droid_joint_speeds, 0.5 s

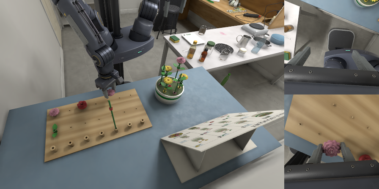R joints 22 29 11 114 -41 40 0, 406 -290 80, 1 0 -100, 34 -94 0, 45. L joints -32 -8 -6 110 -19 87 28, 296 192 351, 0 0 -100, 0 -100 0, 110. Torso joints 575. Camera 863 -456 632, -49 41 -76, 59 81 6

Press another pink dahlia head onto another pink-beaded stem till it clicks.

[-0.41, 0.14, 0.21, -0.47, 0.13, 0.52, 0.29, 0.68, 0.00, 0.00, 0.00, 0.01, 0.00, -0.01, 0.00, 0.00, 0.002]
